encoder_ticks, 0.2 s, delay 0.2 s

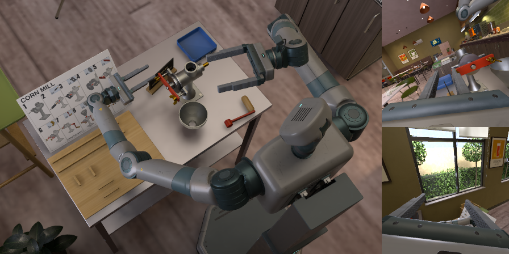R joints 84 6 -31 140 -118 81 66, 374 130 680, 28 96 -9, 92 -29 -27, 128. L joints 48 30 -35 47 -45 82 -111, 737 192 200, 10 -99 0, -96 -10 -26, 42. Torso joints 839. Camera -206 607 1920, 34 -23 -91, -50 -86 4
3008,2118,1690,3645,700,2969,2798,128,2593,2385,1651,2586,1533,2984,790,42,839

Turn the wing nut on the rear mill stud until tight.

3006,2120,1690,3644,701,2968,2796,128,2548,2389,1660,2614,1537,2975,767,42,839
